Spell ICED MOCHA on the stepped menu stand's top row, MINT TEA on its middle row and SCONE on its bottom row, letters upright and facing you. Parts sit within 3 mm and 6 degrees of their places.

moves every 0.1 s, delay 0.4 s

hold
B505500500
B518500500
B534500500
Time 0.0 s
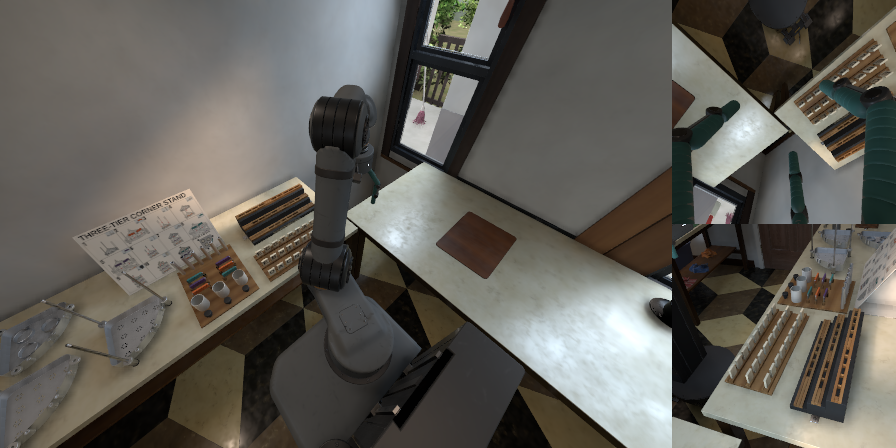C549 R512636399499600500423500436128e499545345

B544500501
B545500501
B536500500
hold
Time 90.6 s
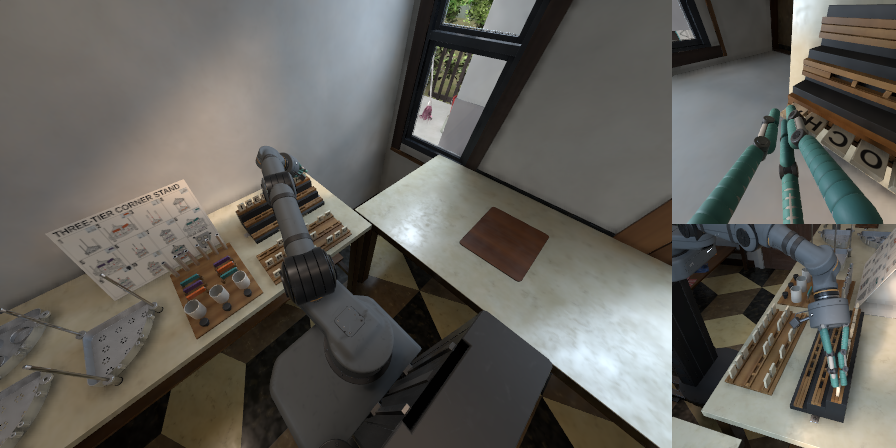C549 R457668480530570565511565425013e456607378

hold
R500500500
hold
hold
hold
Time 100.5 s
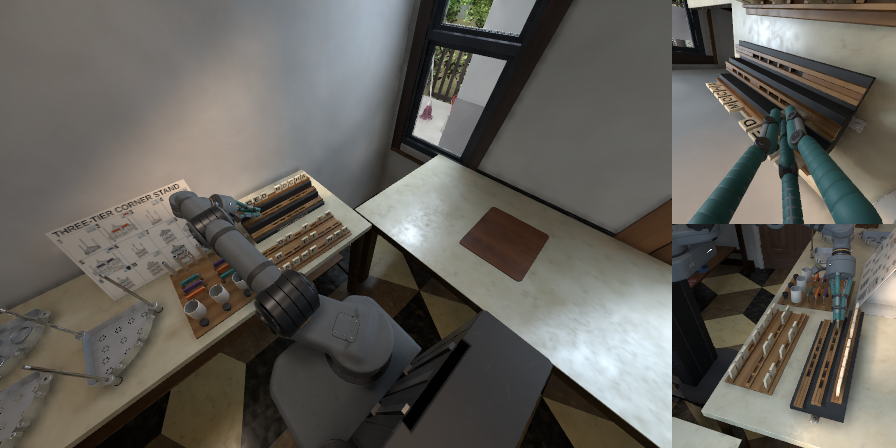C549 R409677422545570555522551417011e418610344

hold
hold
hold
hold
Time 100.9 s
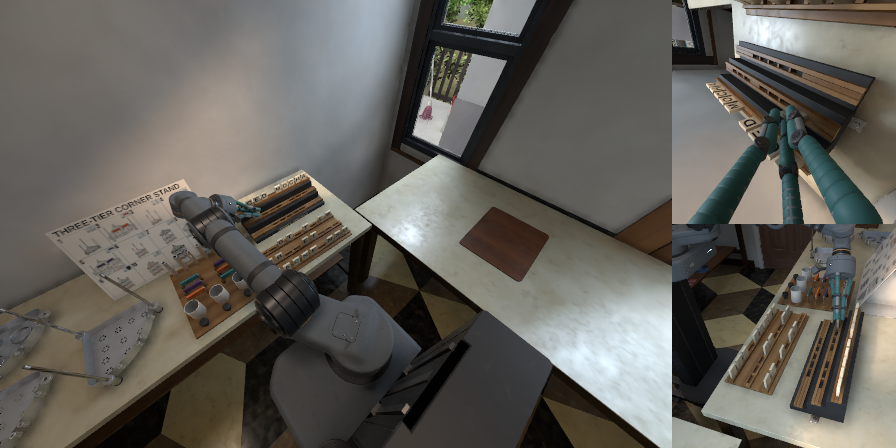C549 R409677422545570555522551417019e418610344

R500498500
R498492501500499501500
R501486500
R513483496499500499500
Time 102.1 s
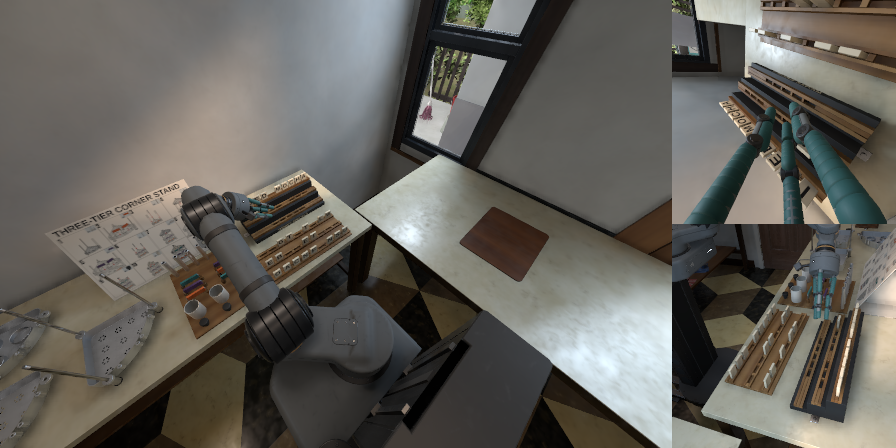C549 R430672415548570552524547415026e427591337

R547515482497501496500
R542514482497501496500
R535511485497501497500
R526508489498501498500
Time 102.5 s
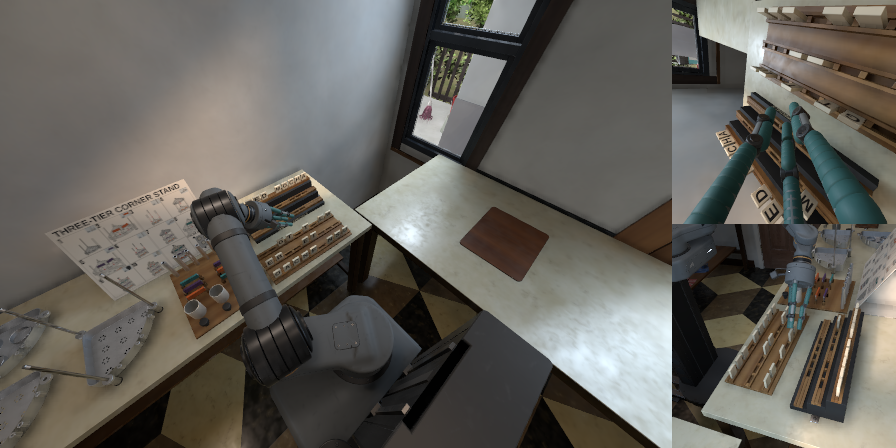C549 R452678408552570548525541413026e436588334

R517505492499501498500
R507502496
hold
R500500500
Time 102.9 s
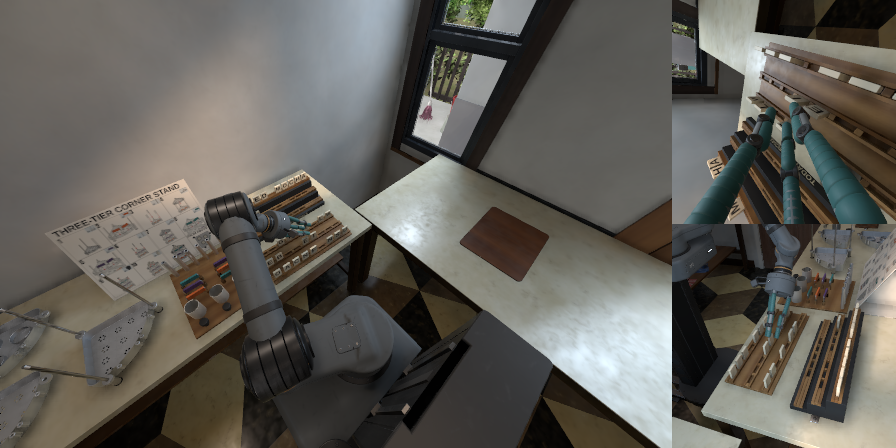C549 R468683401556570546526537411026e443587333

hold
R501503501
R504509504
R506514506
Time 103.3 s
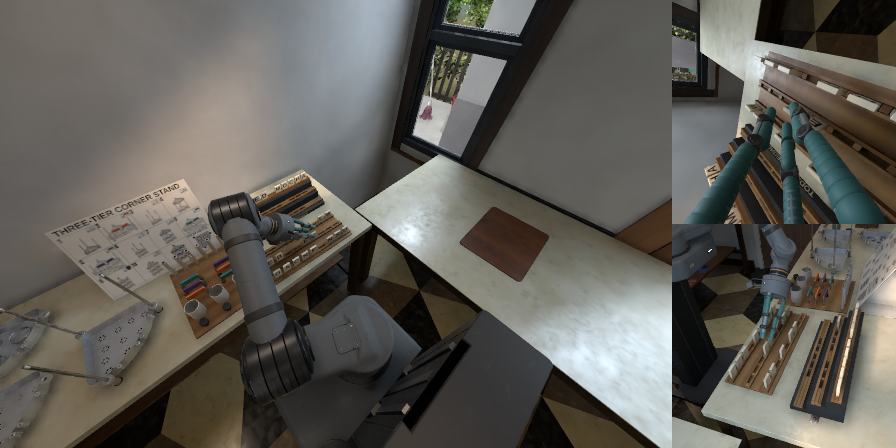C549 R469683400557569545526537411026e444588333

R506513506
R504509504
hold
hold
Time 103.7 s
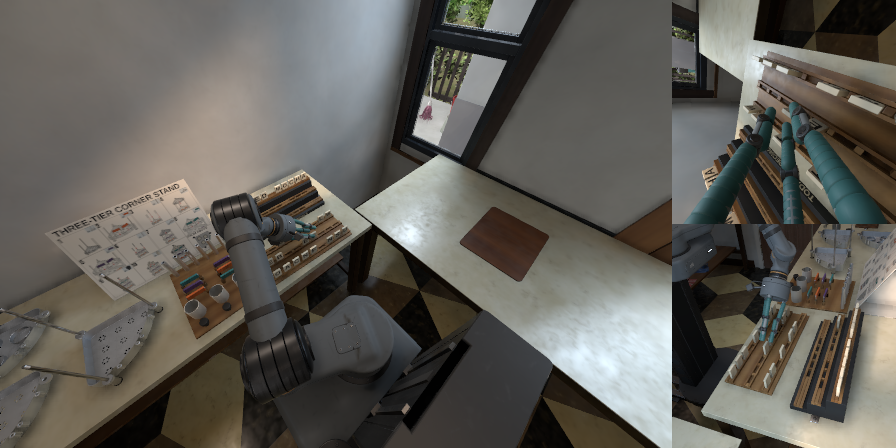C549 R471687402557569545526537411026e444590335

hold
R500500500500500500483
hold
hold
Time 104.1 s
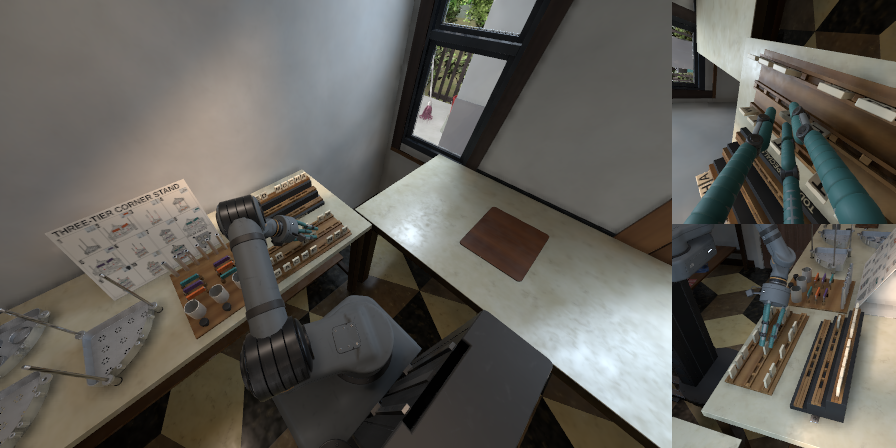C549 R472689403557569545526537411026e444592336

hold
hold
R500500499500500500497
R500498500
R500491500
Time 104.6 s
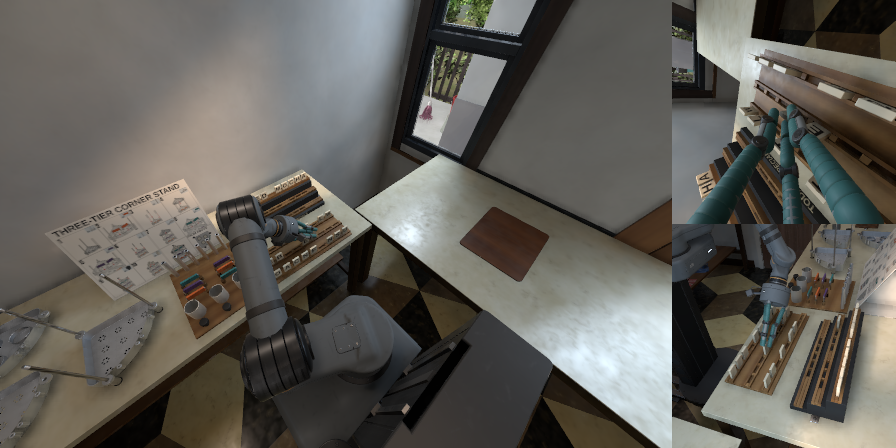C549 R472689403557569545526537411011e444592336

R497484502500500501500
R490479506500500502500
R481476511500500502500
R471475516500500503500
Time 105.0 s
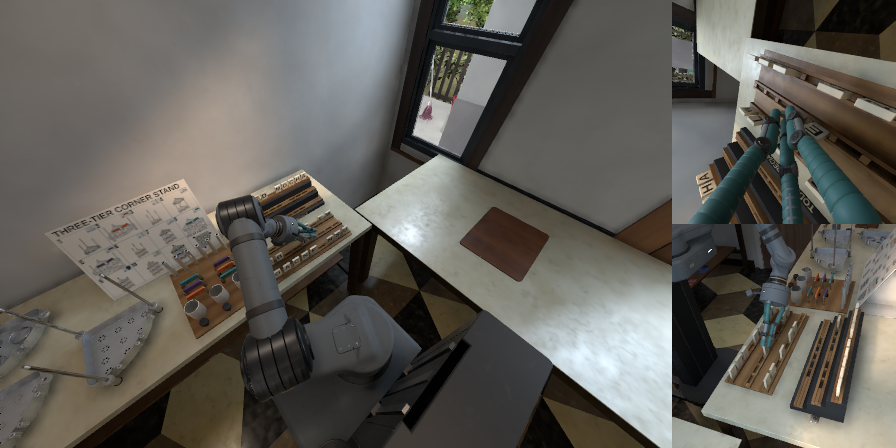C549 R472688403557569545526537411011e445591336

R464476520501500504500
R460478521501500505500
R458481522501499505500e486502506
R456484522501499504500
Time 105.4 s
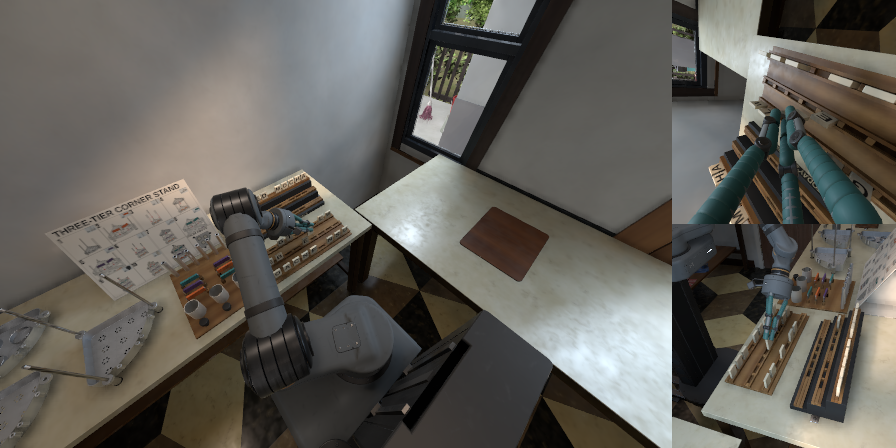C549 R466679406555570545525538411011e442584336

R455488520501499504500
R455491521502499505500
R456495520502499505500
R456500518501499504500
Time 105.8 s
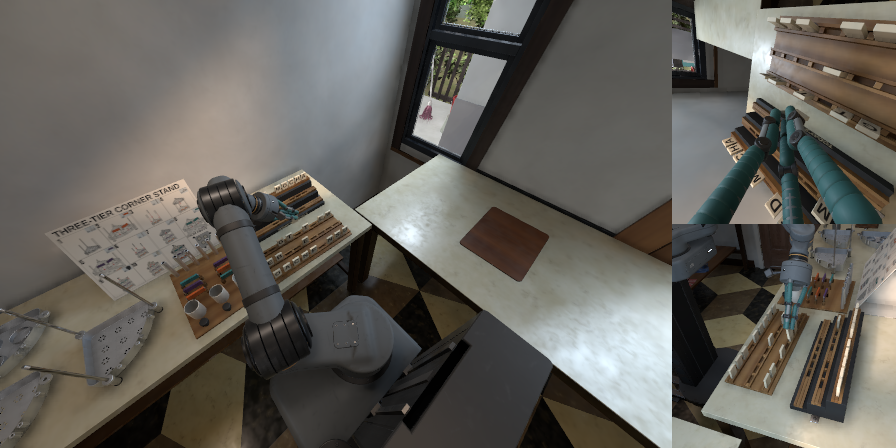C549 R448670415549574546523540411011e436585339

R461506515501499504500
R471511512
R482512507501499503500
R491510504
